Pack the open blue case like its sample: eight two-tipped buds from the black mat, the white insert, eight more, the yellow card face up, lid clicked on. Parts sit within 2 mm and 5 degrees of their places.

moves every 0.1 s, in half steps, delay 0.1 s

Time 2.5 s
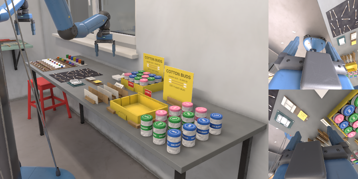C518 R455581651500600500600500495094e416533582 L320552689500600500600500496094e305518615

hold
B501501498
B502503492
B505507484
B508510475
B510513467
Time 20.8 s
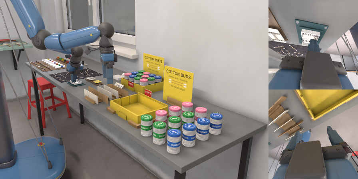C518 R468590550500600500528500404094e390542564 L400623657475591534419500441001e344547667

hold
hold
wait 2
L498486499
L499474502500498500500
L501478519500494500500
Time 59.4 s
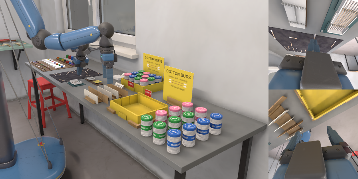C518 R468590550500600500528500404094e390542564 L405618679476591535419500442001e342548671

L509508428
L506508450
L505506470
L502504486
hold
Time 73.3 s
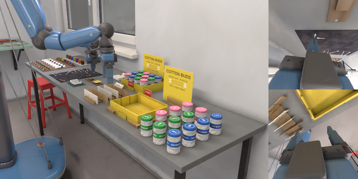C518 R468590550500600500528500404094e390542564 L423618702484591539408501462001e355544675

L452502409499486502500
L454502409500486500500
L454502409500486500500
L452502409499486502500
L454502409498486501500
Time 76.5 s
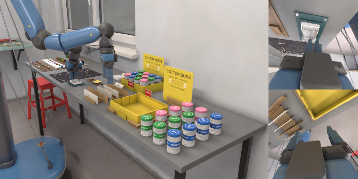C518 R468590550500600500528500404094e390542564 L398619660476591535417499445012e340548669

L465498590501526498500
L464498594500528500500
L464500594502528501500
L464500596502528501500
L464498596502528501500
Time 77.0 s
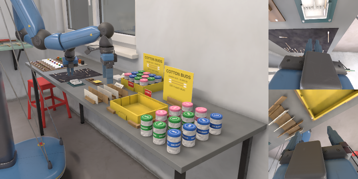C518 R468590550500600500528500404094e390542564 L389618684486591539406500466012e320549675

L464500594502530499500
L464502594502530499500
L464502594502528501500
L470508583500524500500
L476516568501520498500
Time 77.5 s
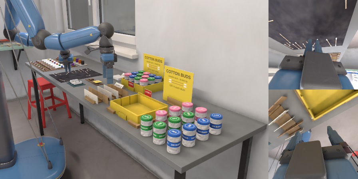C518 R468590550500600500528500404094e390542564 L379619710497591542400500493012e305546669

L484518547502514499500
L490520526502510501500
L497520512
L501518504
L499512502
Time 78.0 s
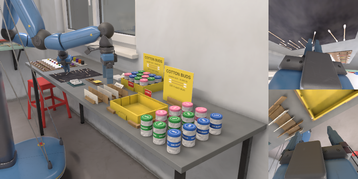C518 R468590550500600500528500404094e390542564 L375623722502591542400500506012e306546663

L500506500
hold
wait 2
L500500500500500500487
hold
hold
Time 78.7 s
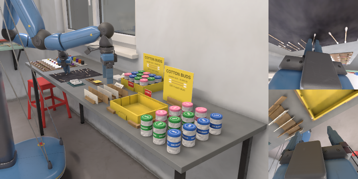C518 R468590550500600500528500404094e390542564 L375625722502591542400500505012e306546663

hold
hold
hold
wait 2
L500492500
L501482498
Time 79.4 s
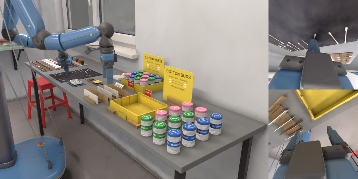C518 R468590550500600500528500404094e390542564 L375625722502591542400500505001e306546663

L507472483500494500500
L514468465500488500500
L523474442500482500500
L530484425500478500500
L535492414500474500500
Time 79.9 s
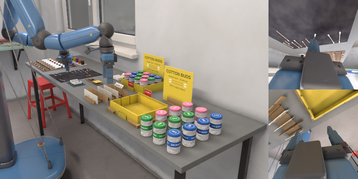C518 R468590550500600500528500404094e390542564 L379618712498590543400500495001e305546667

L537498409500472500500
L538500405498472499500
L538502405498470499500
L536502404498470501500
L538500405498472501500
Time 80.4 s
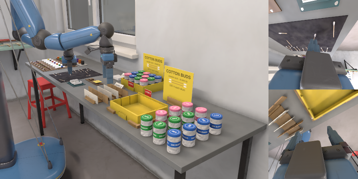C518 R468590550500600500528500404094e390542564 L389618687487590541405501469001e317548675

L538500405498472499500
L538502407498472499500
L533504416498474499500
L528506431498478501500
L520508452498486501500
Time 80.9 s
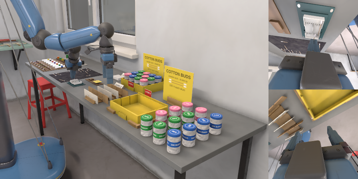C518 R468590550500600500528500404094e390542564 L398618662477590537416501446001e337548670

L510506472498492499500
L504504487
hold
hold
hold
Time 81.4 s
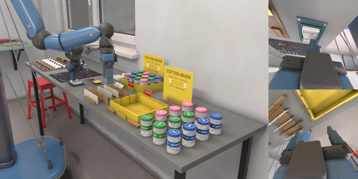C518 R468590550500600500528500404094e390542564 L400620656475591534419500441001e343547667

L499504502500498500500
L499508502
L500508500
L500506500
hold
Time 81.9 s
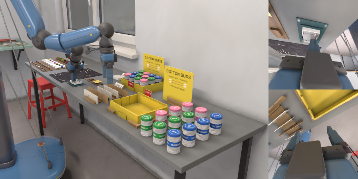C518 R468590550500600500528500404094e390542564 L400621657475591534419500441001e344547667

hold
hold
L500500500500500500512
hold
hold
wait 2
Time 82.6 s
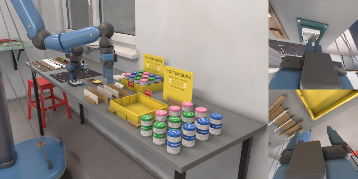C518 R468590550500600500528500404094e390542564 L400621657475591534419500441012e344547667

hold
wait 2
L500490500
L497484503
L487486515
L476492533500496500500
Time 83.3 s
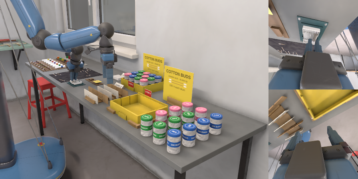C518 R468590550500600500528500404094e390542564 L400619657475591534419500441012e343547667

L462496553500494500500
L448498570500492500500
L442498579500490500500
L440498583500490500500
L439500582502492501500
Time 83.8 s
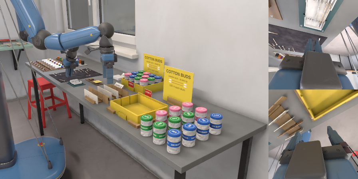C518 R468590550500600500528500404094e390542564 L387618675473591531424500435012e329549673

L439500582502492501500
L440500583502490501500
L440500585502490501500
L440500585502492501500
L440502583502492501500
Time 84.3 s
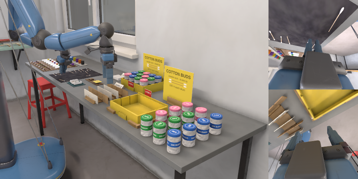C518 R468590550500600500528500404094e390542564 L371618698470591529430499428012e312548673

L447510574502492501500
L457516562502492501500
L471518544
L484518527502498499500
L494520513
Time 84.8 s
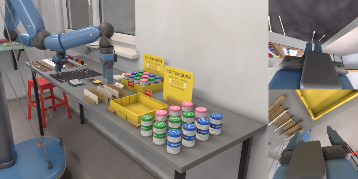C518 R468590550500600500528500404094e390542564 L359622714468591527435500424012e308546665

L499518504
L500512500
L500506500
hold
hold
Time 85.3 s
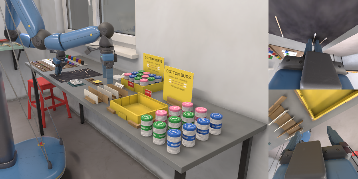C518 R468590550500600500528500404094e390542564 L358625715468591528435500424012e309547665

hold
L501500498500500500487
hold
L500500500
hold
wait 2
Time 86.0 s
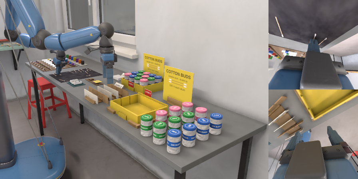C518 R468590550500600500528500404094e390542564 L358625715468591528435500424001e309547665

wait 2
L500492500
L502482499
L511472484500502500500
L522466469500504500500
L538474449499506502500
